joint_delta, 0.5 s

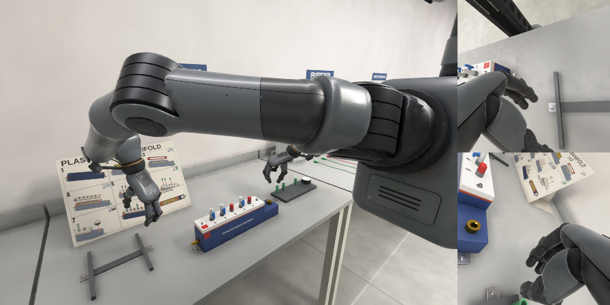R joints 53 58 -73 113 53 -36 16, 558 -43 95, 13 4 -99, 51 85 10, 22, tips 17 27 124, 25 66 125, 6 66 125, -13 40 66. L joints 79 85 -110 65 -53 73 22, 527 515 133, 37 23 -90, 67 60 44, 72, tips 17 -2 124, 28 -91 125, 6 -91 125, -13 -41 67. Torso joints 728. Base. Camera -87 522 491, 84 -44 -30, -47 -88 -2

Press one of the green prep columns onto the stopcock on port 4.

R539503479438660481399499t500500500i500500500r500500500 L500499500499500501500501t500500500i500500500m500500500r500500500 B500500500
